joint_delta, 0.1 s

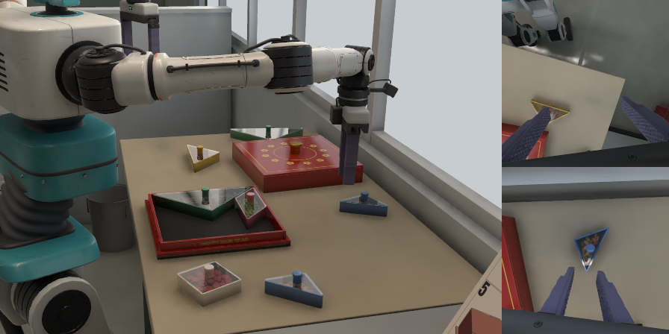R joints 97 40 -105 64 -80 83 58, 579 -324 88, -1 0 -100, -57 -82 0, 40. L joints -24 135 33 106 129 -80 35, 412 296 256, 0 0 -100, 0 100 0, 128. Torso joints 380. Base. Camera -420 -1229 593, 59 73 -35, 78 -62 2

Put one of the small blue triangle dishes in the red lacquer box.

R475457505381501497427500 L501500500500500499500500 B500500500
